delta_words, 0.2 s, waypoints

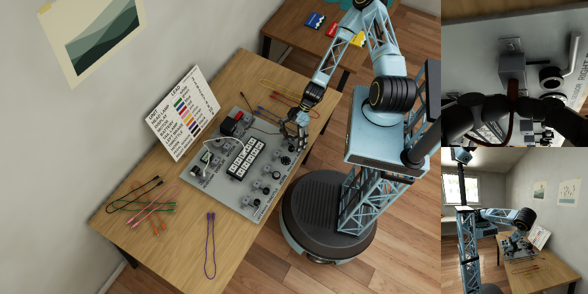R 353 1589 1045, -35 87 -36, 72 0 -69, 5, tips 0 -17 158, 30 98 175, 0 11 160, -30 95 176. Base. Camera 1657, 0 85 53, 100 0 0

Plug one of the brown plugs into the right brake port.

R down 5 away 1 tipaway 0 open 17t500492501i500525483m500511500r500524486 B500500500
